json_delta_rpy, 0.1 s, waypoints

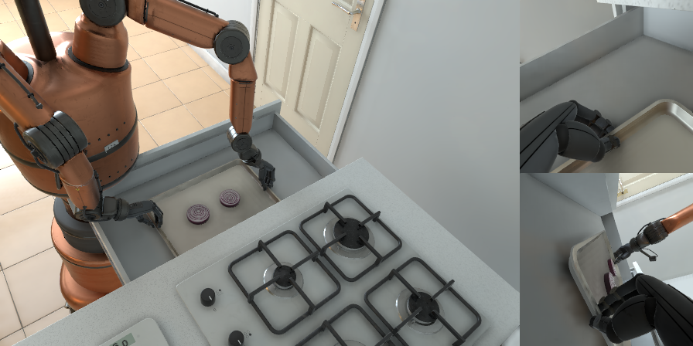R 318 97 785, 35 30 -89, -1 95 32, 1, tips 12 27 104, 17 41 104, 3 41 104, -11 40 101. L 388 468 786, 41 -24 -88, 1 -96 26, 0, tips 13 -36 103, 18 -50 105, 3 -45 105, -10 -45 102. Camera 1034 -136 1839, -50 44 -74, 58 81 9

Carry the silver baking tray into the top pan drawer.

{"right": {"position": {"x": -0.1, "y": -0.5, "z": 0.5}, "rotation": {"roll": -0.5, "pitch": 0.1, "yaw": -0.2}, "grip": 0.00, "thumb": {"thumb_x": 3.3, "thumb_y": 38.2, "thumb_z": -23.0}, "index": {"index_x": -1.5, "index_y": -15.6, "index_z": -8.8}, "middle": {"middle_x": 0.9, "middle_y": -15.1, "middle_z": -11.0}, "ring": {"ring_x": 0.9, "ring_y": -1.7, "ring_z": -0.9}}, "left": {"position": {"x": 0.1, "y": -1.0, "z": -1.8}, "rotation": {"roll": -0.2, "pitch": 0.2, "yaw": 0.3}, "thumb": {"thumb_x": 5.0, "thumb_y": -33.5, "thumb_z": -22.1}, "index": {"index_x": -1.3, "index_y": 22.5, "index_z": -11.9}, "middle": {"middle_x": 1.9, "middle_y": 16.5, "middle_z": -9.8}, "ring": {"ring_x": 0.5, "ring_y": 5.6, "ring_z": -2.0}}}
